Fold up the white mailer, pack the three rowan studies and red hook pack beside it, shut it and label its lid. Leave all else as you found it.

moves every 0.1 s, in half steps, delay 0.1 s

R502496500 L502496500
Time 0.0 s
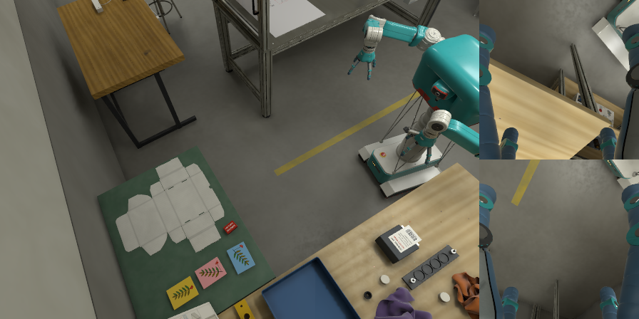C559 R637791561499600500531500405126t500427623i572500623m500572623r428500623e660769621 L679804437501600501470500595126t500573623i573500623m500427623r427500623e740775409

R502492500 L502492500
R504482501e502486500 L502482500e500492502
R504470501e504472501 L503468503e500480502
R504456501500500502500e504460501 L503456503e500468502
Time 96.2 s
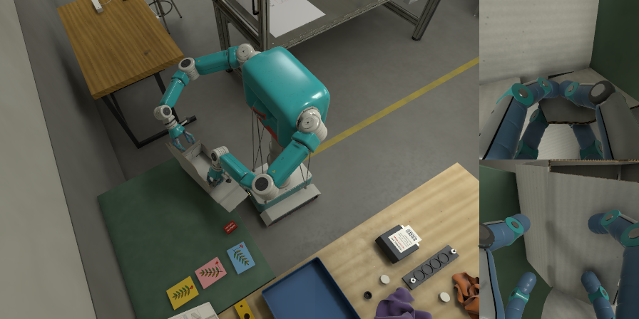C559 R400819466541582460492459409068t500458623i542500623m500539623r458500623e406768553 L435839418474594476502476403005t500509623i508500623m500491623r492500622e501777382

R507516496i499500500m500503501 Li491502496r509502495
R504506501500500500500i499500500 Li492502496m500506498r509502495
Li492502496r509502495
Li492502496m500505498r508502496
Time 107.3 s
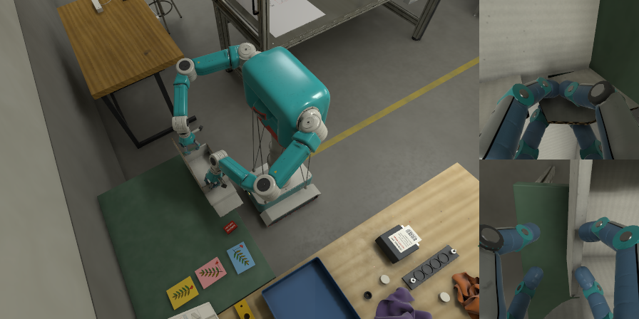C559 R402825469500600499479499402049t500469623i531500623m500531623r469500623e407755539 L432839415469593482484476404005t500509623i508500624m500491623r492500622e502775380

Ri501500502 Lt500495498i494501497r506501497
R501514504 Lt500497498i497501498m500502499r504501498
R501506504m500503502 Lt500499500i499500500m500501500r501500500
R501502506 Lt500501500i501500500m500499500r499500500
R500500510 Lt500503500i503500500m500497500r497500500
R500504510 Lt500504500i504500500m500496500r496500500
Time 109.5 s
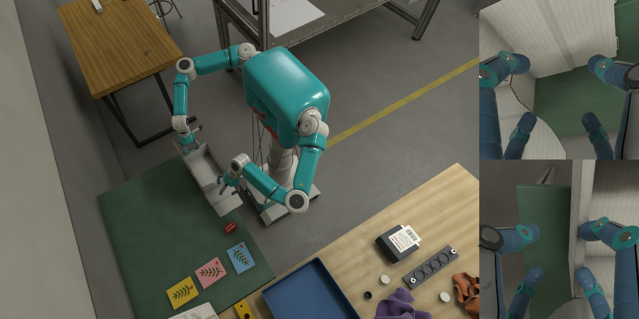C559 R402825469500600499479499402051t500469623i532500623m500533623r469500623e406755540 L456821401458590489583532454070t500541623i542500623m500459623r458500623e535778364

Ri500500501 L558538467495460536500e597538497
L565554471479474542500
L562558474471486544500
Rm500497500 L555558478467492541500
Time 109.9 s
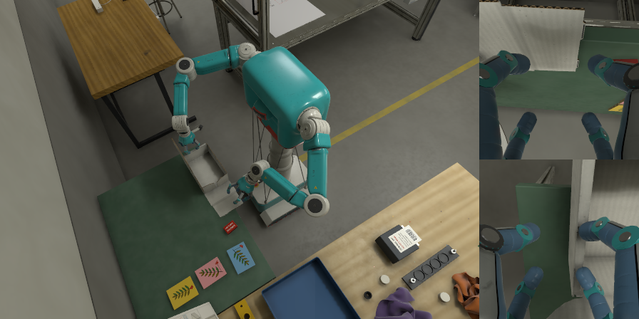C559 R402825469500600499479499402051t500469623i532500623m500533623r469500623e406755540 L469831394438572468578553467070t500541623i542500623m500459623r458500623e557788365

L541542485474494531500
Rm500496500 L520518495486498515500
hold
hold
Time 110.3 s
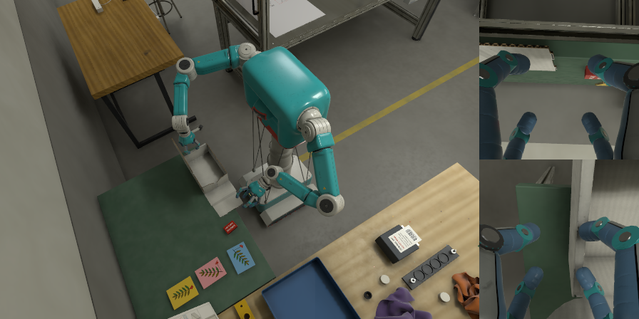C559 R402825469500600499479499402051t500469623i532500623m500533623r469500623e406755540 L475837392430559460571559462070t500541623i542500623m500459623r458500623e567793369

hold
hold
Rm500495500
L496498499
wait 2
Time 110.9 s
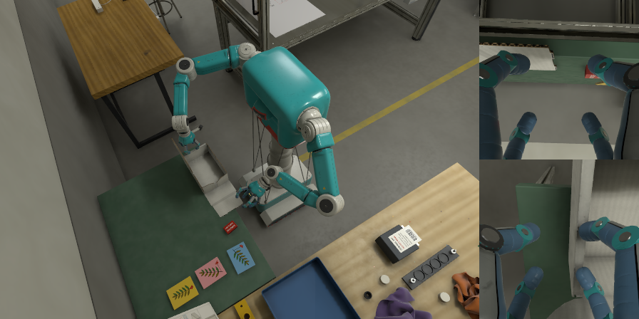C559 R402825469500600499479499402051t500469623i532500623m500533623r469500623e406755540 L474837392430559459571559462070t500541623i542500623m500459623r458500623e567793369

hold
L504524499492496508500
Rm500494500 L509548498486494515500
L503546495488496516500
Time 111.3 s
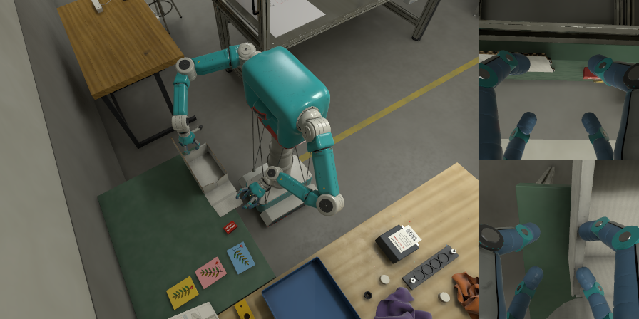C559 R402825469500600499479499402050t500469623i532500623m500533623r469500623e406755540 L475842391428552455569561460070t500541623i542500623m500459623r458500623e569798373

L488530489491498510500
L475514484495500505500e483508502
L469502482
Ri499500501m500494500 L475486486
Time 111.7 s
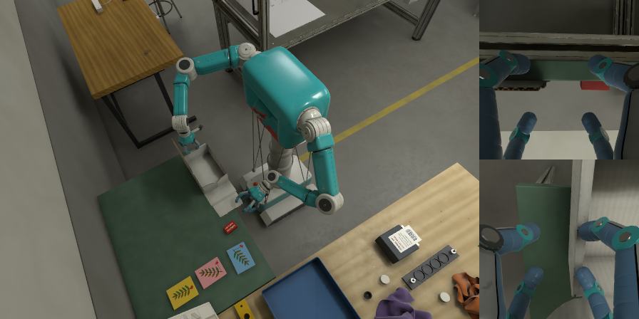C559 R402825469500600499479499402050t500469623i532500623m500532623r469500623e406755540 L471846388425546452566562458070t500541623i542500623m500459623r458500623e567801374

L485474492502500500500
Rm500494500 L493466496506500501500
L499464498507500504500
Ri500500501 L498460500509502504500
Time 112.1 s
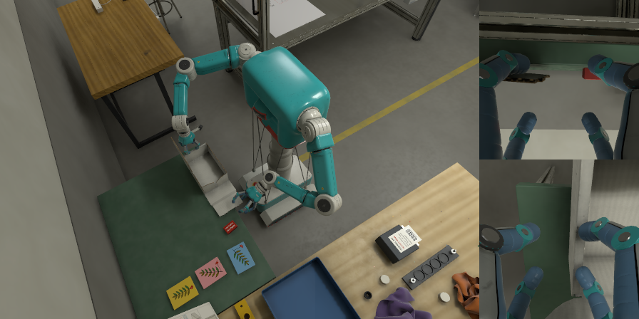C559 R402825470500600499478499402049t500469623i531500623m500532623r469500623e406755540 L469840387425547454565565460070t500541623i542500623m500459623r458500623e567798372

L496456501514502503500
L489448502523504499500
L484444504530506497500e490440467
Ri503500501m500500501 L481446510537506493500e481436467
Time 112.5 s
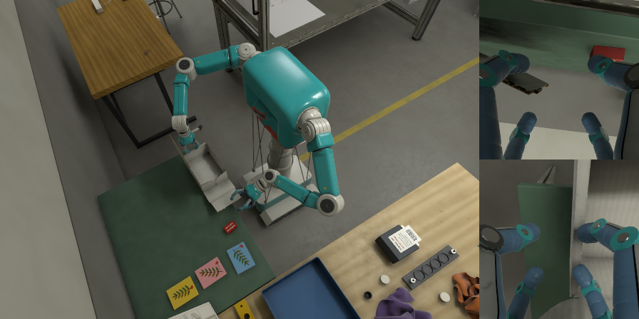C559 R401826470500600499478499402045t500469623i530500623m500527623r469500623e406755540 L467829388423553464564571469070t500541623i542500623m500459623r458500623e566789367

Rm500501501 L476454515541506485500
Rm500503501 L473460518544506482500
Ri505500502m500504501 L472464522544506482500
Ri505500502m500506502 L471468528544506480500
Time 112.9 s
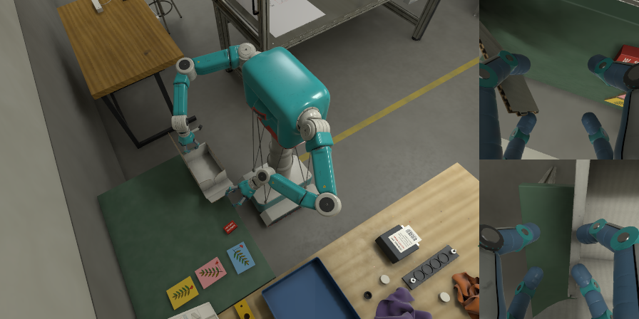C559 R401826470500600499478499402044t500469623i529500622m500526622r469500623e406755540 L462821392429569486571570488074t500541623i540500623m500454623r458500623e560777361

Ri506500502m500507502 L467472533543506477500m500504500
Rm500508502 L462478538539512475500m500509500
Ri507500503m500510502 L459486541535518474500i504500500m500513500
Ri507500503m500511502 L457490543533524473500i506500500m500518499
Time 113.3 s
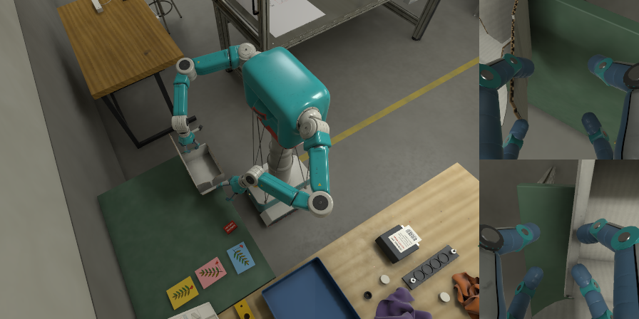C559 R401826470500600499478499403044t500469623i530500622m500526622r469500623e406755540 L455816400442580513581558500074t500541623i539500623m500454623r458500623e549771360

Ri507500503m500511503 L457492543529528474500i505500500m500507500
Ri508500503m500511503 L460498546526526478500m500501500
Rm500511503 L461506548525524483500m500497500
Ri509500503m500512503 L461514548520522486500
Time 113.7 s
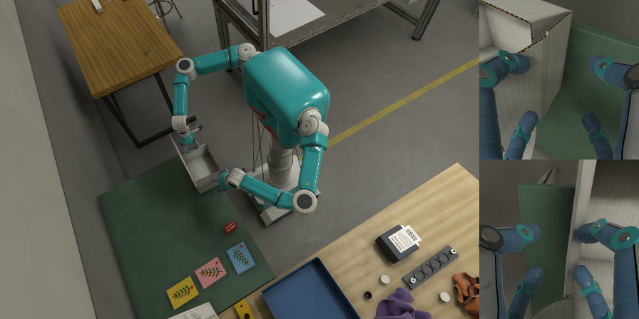C559 R401826470500600499478499402048t500469623i530500622m500530623r469500623e406755540 L446815410460583540589546494068t500541623i542500623m500460623r458500623e534773363

Rm500508502 L464520545515516489500m500498500
Ri510500503m500497499 L469528542510510494500
Ri510500503m500494498 L475536535
Ri510500504 L485526521
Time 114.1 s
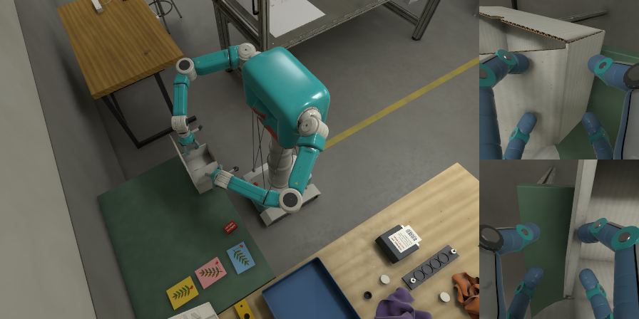C559 R401826470501600499478500402053t500469623i530500622m500535624r469500623e406755540 L440821419469581550590542489070t500541623i542500623m500458623r458500623e523779368

Ri510500504 L496512509498498500500i501500501
Ri510500504m500498500
hold
L498500501498502500500
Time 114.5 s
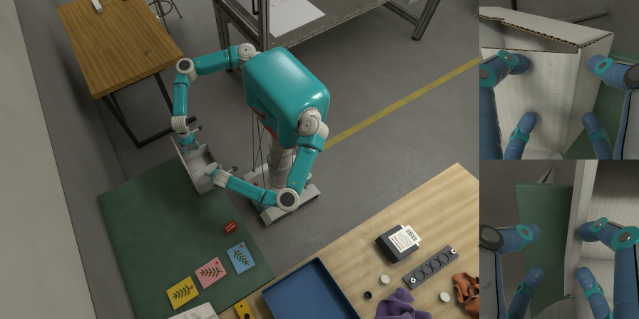C559 R401826469501600499478499402050t500469623i531500623m500532623r469500623e407755540 L439823420469581549590541489070t500541623i542500623m500458623r458500623e523780369

L490508506497512497500
Ri510500503 L484516508495520497500
L480522507491512496500
L481522503487500495500
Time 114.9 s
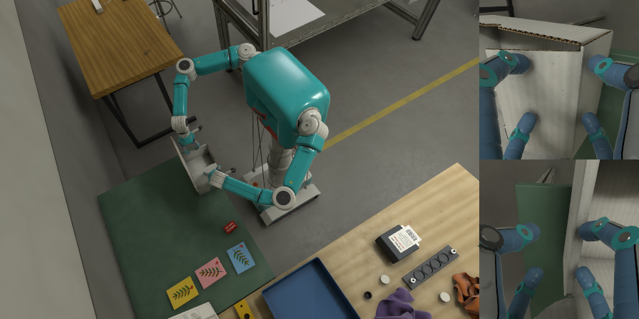C559 R401826469501600499478499403050t500469623i532500623m500532623r469500623e407755540 L436826421475584549590539479070t500541623i543500623m500459623r458500623e517780371

L480516499483498492500
L476508496480498491500i499500500
L484502498i498500500
L494500499
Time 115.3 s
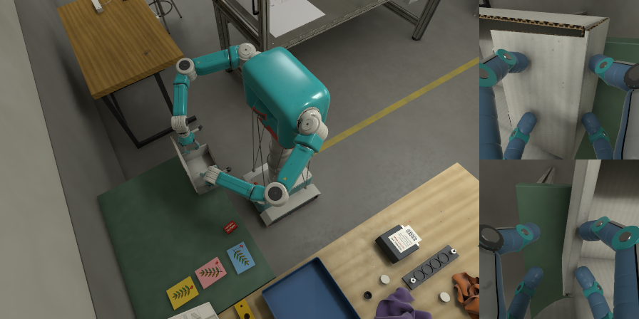C559 R401826469501600499478499403050t500469623i533500623m500532623r469500623e407755540 L432829420479590539592532476070t500542623i544500624m500459623r458500623e511778375

L500500500498500500500
Li497500499
hold
R502510507 L497504505491502496500
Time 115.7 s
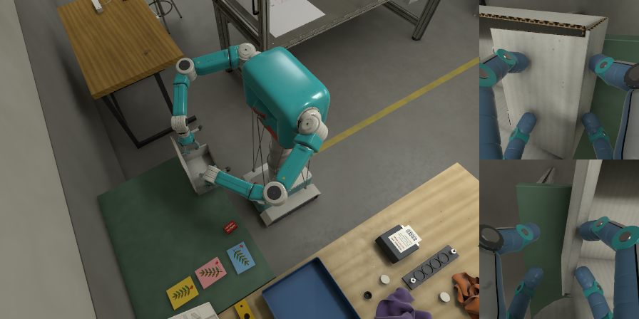C559 R401826469501600499478499402050t500469623i532500623m500532623r469500623e406755540 L432829420479590538592531476071t500542623i543500623m500458623r458500623e510778375

R504502507 L494510509478506488500i497500500
R503500511501508502500 L493510511471506485500
R503500515501518502500i507500502 L496510509468504486500i499500500
R505506514501518502500i504500501 L498512510470502487500
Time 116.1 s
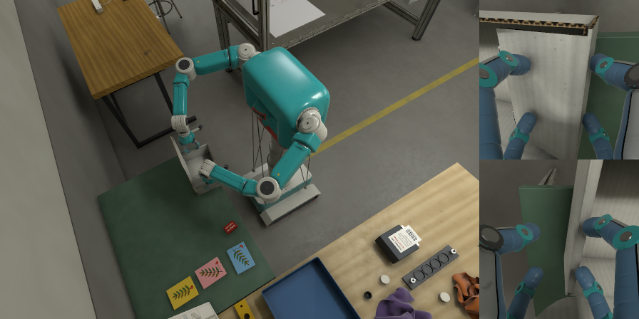C559 R402825471500600500471500404050t500469623i538500625m500532623r469500623e406754541 L431831421490597521593517468071t500542623i541500623m500458623r458500623e502774380

R504514509502512500500i501500501 L498512508470500487500t500499500
Ri500500501 L499508506478500490500i500500501
R501514506i499500500 L500504502489500495500i501500501
R501514506501500502500 L500502502t500498500
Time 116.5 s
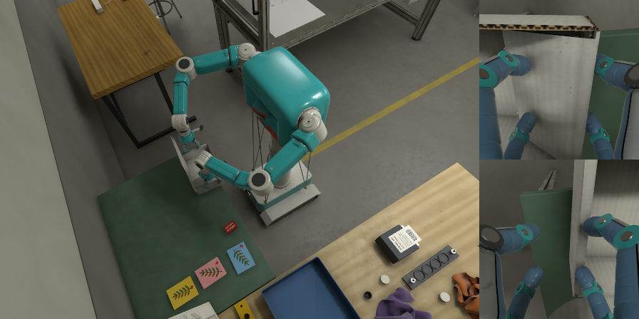C559 R402825471501600500466500406050t500469623i537500625m500532623r469500623e406755542 L431833421497600506594505466071t500542623i541500623m500458623r458500623e496771385

Ri498500500 Lr501500500e498496501
Ri497500500
Ri496500500 Li501500501
Ri495500500 Li499500500m500502500
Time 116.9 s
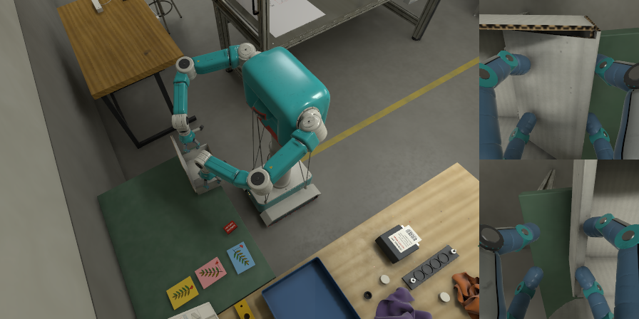C559 R402825471501600499466499406050t500469623i537500624m500532623r469500623e406755542 L431833421497600506594505466070t500542623i541500623m500458623r458500623e495771385

Ri494500500 L500504502500500500500t500499500i495500500m500505500
Ri493500499 L498506500498502500500r500500501
Ri492500499 L498508500496502499500t500500499m500505500
Ri491500499 L500508498494500499500i495500500m500505500r500500499
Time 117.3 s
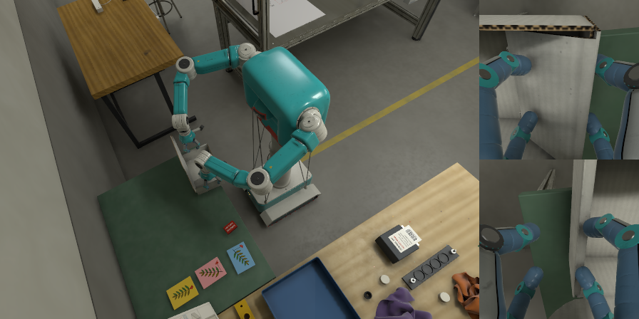C559 R402825471501600499466499406050t500469623i536500624m500532623r469500623e406755542 L431834421498600504594503465067t500542623i540500623m500461623r457500624e495771386

Ri490500499 L500508498494500499500i495500500m500505500r500500499
Ri490500499 L501508496495500497500t500500501i495500500m500505500
Ri489500499 L503506495495500497500t500500501i495500500m500505500
R499512506i489500498 L503506495i495500500m500502500
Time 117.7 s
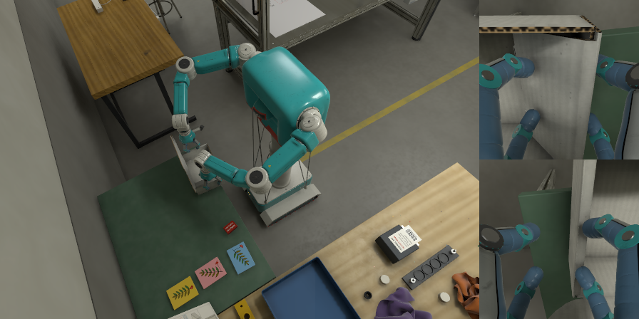C559 R402825471501600499466499406050t500469623i536500624m500532623r469500623e406755542 L431836421500600500594500465065t500542623i537500623m500464623r457500623e494771387

Ri488500498 L501506496494500499500t500498500i496500499m500504499r503500500
Ri488500498 L501508494t500493499i491500498m500509498r510500499
L501506496497500497500m500509498
Ri497500500 L503506497497500497500i492500498
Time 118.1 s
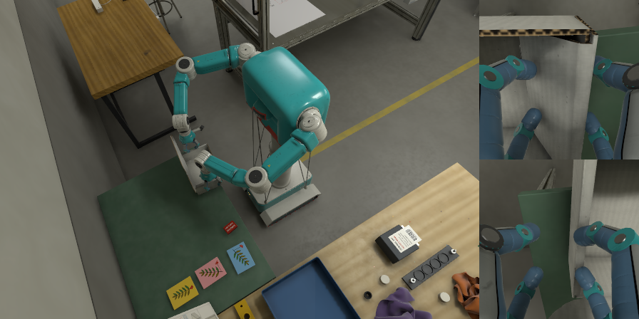C559 R402826471500600499467499406049t500469623i524500622m500531622r469500623e406755542 L432837420501600498594498465055t500537623i532500623m500469623r464500622e494771388

Ri505500501m500501502 L503506497496500499500r503500500
Ri508500501 L503506497
Ri508500501 L501506496498500500500m500503499
Ri508500501 L501506496
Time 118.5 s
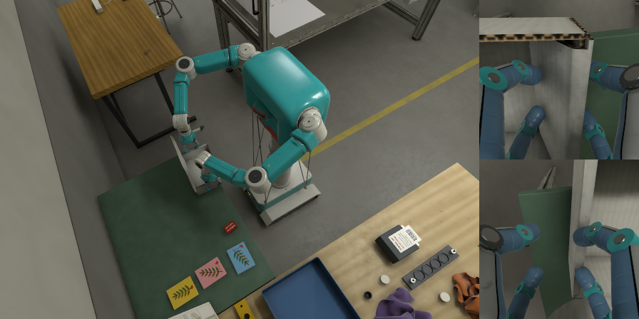C559 R402826471500600499467499406049t500469623i528500622m500531622r469500623e406755542 L432839419502600496594497465050t500535622i528500621m500472622r467500622e493772388

Ri507500501 L501506496496500499500i499500500
Rm500502502 L501506496m500501500
Ri506500501 L503506495
Ri505500501 L504508493499500498500
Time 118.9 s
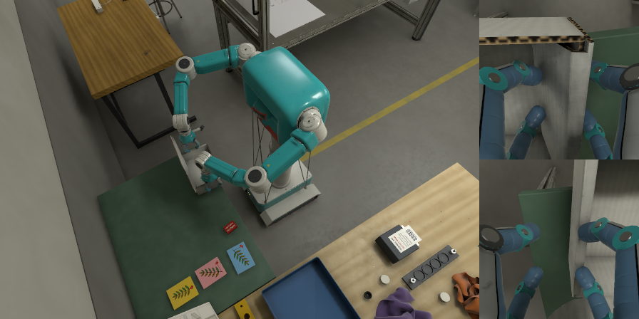C559 R402826471500600499467499406049t500469623i532500622m500532623r469500623e406755542 L432840418501600494594497465050t500535622i528500621m500472621r467500622e493772388

Ri504500501 L504508493
Ri503500502
hold
Rm500502502 L504504493502498500500
L504504493504498501500
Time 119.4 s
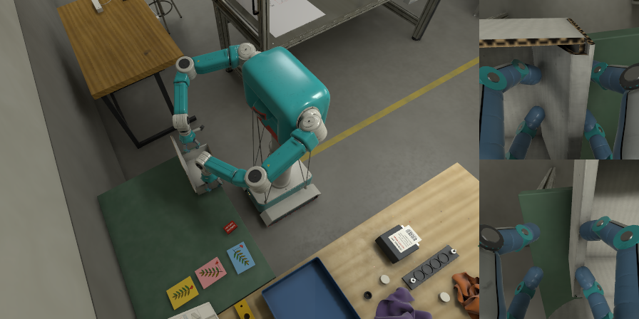C559 R402825471500600499467499406050t500469623i533500623m500532623r469500623e406755542 L432840418502600495594496465051t500535622i529500621m500472622r467500622e494773388

L502504492504500501500i498500500
Ri502500501 L501504494504500501500t500499499i496500499m500504499r502500499
L503502495504500501500t500498499i495500498m500506498r504500499
L503502495504500501500t500497499i493500498m500507498r505500499
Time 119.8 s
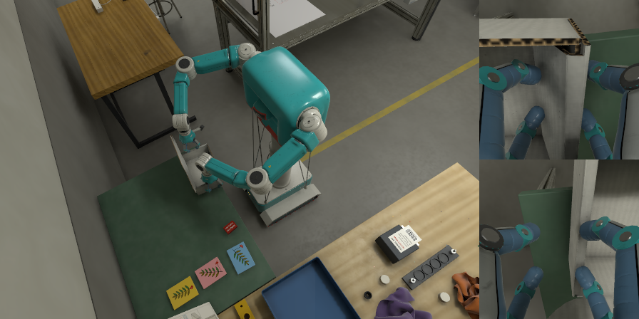C559 R402825471500600499467499406049t500469623i533500623m500532623r469500623e406755542 L432840418500600499594499465050t500535622i529500622m500471622r468500622e495773387

Lt500497500i492500498m500508498r505500499
Ri501500501 Lt500497500i491500498m500509498r505500499
Lt500497499i490500497m500510497r505500499
Lt500496499i489500497m500511496r505500499
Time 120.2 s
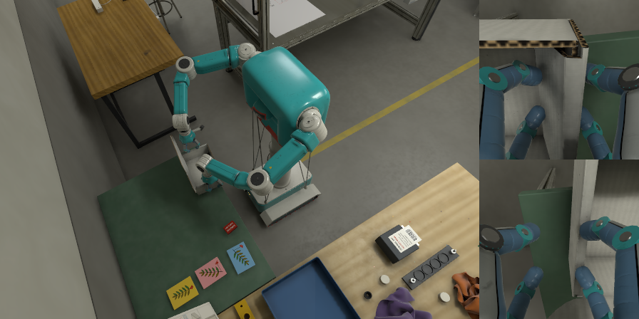C559 R402825471500600499467499406049t500469623i533500623m500532623r469500623e406755542 L433840418499600500594501465045t500531622i527500621m500473621r473500621e496774386

Lt500496499i489500496m500511496r505500498
Li488500495m500512495r505500498
Lt500497499i488500495m500512495r506500498
Ri500500501 Lt500497499i487500495m500513495r507500498
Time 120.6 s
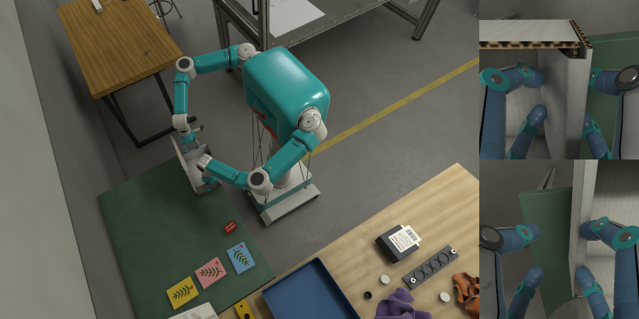C559 R402825471500600499467499406049t500469623i533500623m500532623r469500623e406755542 L432841419499600501594501465038t500526620i525500620m500476621r475500620e496774386

L502500492t500497499i486500494m500514494r508500497
Lt500496499i485500494m500516494r509500497
Li484500493m500517493r511500496
Lt500495498i483500492m500518492r512500495
Rm500503500 Lt500495498i482500492m500518491r513500495
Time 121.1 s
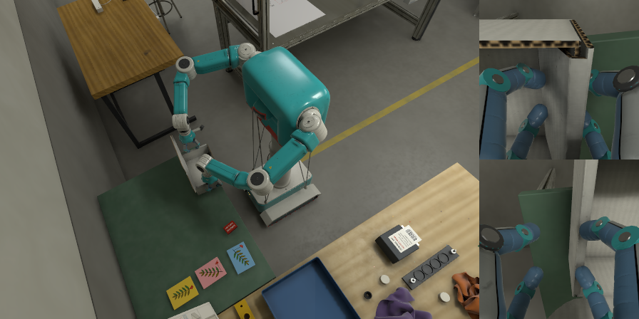C559 R402825471500600499467499406049t500469623i533500624m500532624r469500623e406755542 L432841419499600501594501465036t500525620i524500620m500476621r476500620e496774386

Ri499500500 Lt500494497i481500491m500519490r514500494
Lt500493497i480500490m500520489r515500493
Li480500490m500521489r516500493
Lt500492497i480500490r517500492
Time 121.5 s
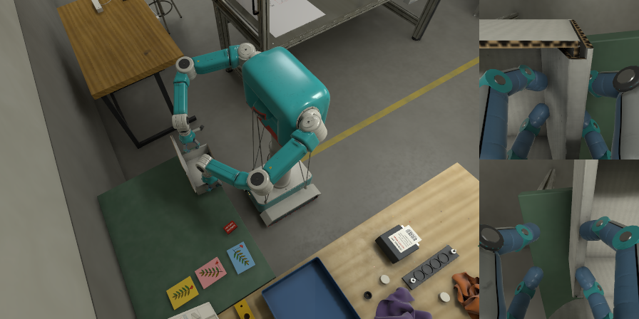C559 R402825471501600499466499406050t500469623i533500623m500532623r469500623e406755542 L432841418499600501594501465030t500523619i520500619m500481619r477500620e496774386

Rm500502501 Li482500490m500518490r517500492
Lt500493497m500517491r517500492
Li485500491m500515491r517500491
Ri498500501m500502502 Lt500492496i484500491m500516491r519500490
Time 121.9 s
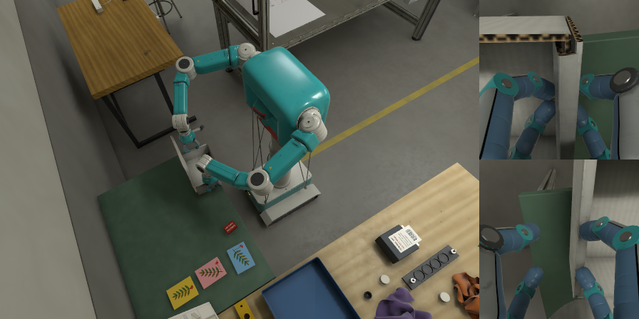C559 R402825472501600499466499406050t500469623i532500623m500532623r469500623e406755542 L433841417500600500594500465015t500518617i510500615m500490615r483500618e496774386

Lt500486494i480500489m500521488r524500486
hold
Li480500487
Lt500487493i479500486m500521485
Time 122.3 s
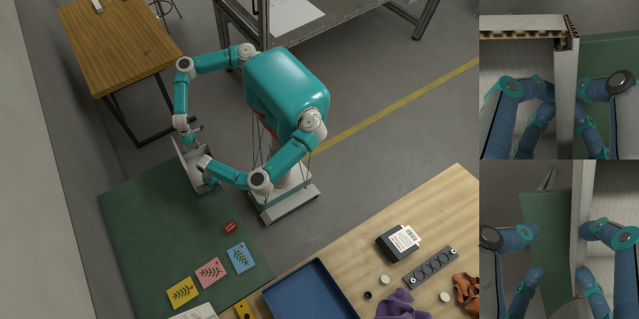C559 R402825471500600499466499406050t500469623i532500623m500532623r469500623e406755542 L433841418500600500594500465012t500516618i509500617m500491617r483500619e496774386

L500500500t500491496i484500491m500516490r519500489
L500504500t500495497i489500494m500511493r514500492
Ri498500500 L500510500t500497499i492500496m500508496r511500494
L500514500t500499499i495500497m500506497r508500496
L500518500t500500501i497500498m500504498r506500497
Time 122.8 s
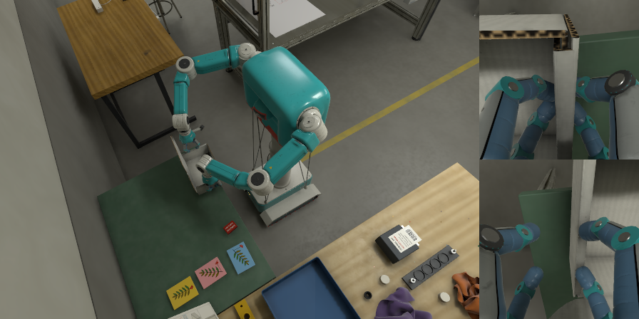C559 R402825471500600499466499406050t500469623i532500623m500532623r469500623e406755542 L433841418499600500594501465013t500517619i509500617m500491617r483500619e496774386

Rm500501501 L500522500t500501500i498500499m500502499r505500498
L502524500t500501501i499500500m500501500r504500499
L502522500i500500501m500500501r503500500
L502516500r502500500
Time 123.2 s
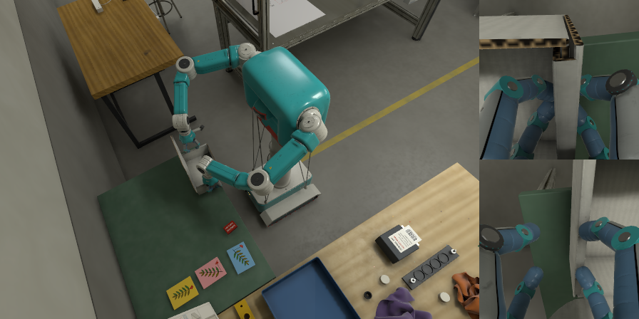C559 R402825471500600499466499406050t500469623i532500623m500532623r469500623e406755542 L433844417500600500594500465015t500519619i510500617m500490617r482500619e496775387

Li500500501r501500500
L500506502
Lt500501500
Lt500497500i496500499m500504499r506500499
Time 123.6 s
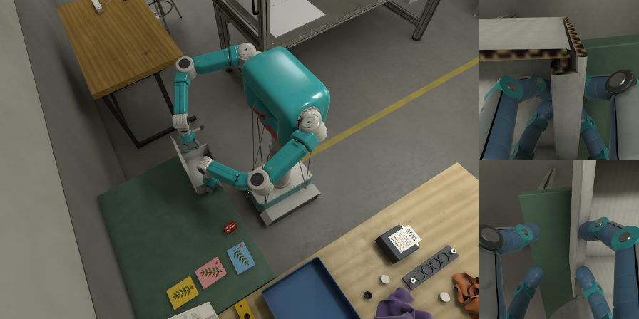C559 R402825471500600499466499406050t500469623i532500623m500532623r469500623e406755542 L433845417500600500594500465016t500519620i511500618m500490618r482500619e496776387

R499508506 Lt500493498i490500496m500510496r511500496
R499498506i498500499 Lt500490496i487500493m500513493r515500493
R501488506504502501500m500501500 Li487500493m500513493r515500493
R501478504i500500499 Li487500492m500513492r516500492
R504472516494498501500i501500500m500499499 L506500499500498500500
